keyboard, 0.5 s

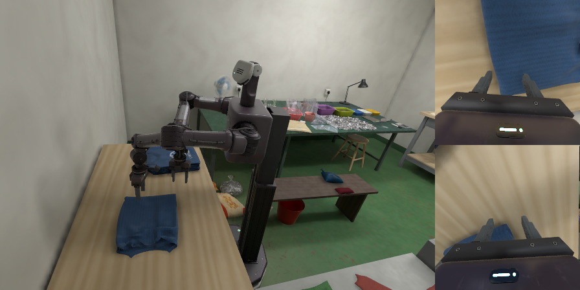R -140 767 1008, 3 99 -11, 99 -5 -13, 61. L -325 782 894, 2 99 -11, 0 -11 -99, 67. Base. Camera 852, 4 46 89, 100 -9 0

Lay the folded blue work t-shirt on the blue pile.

R> a13 f4 s26 k1 e19 l2 L> a15 f2 s1 k1 q4 x3
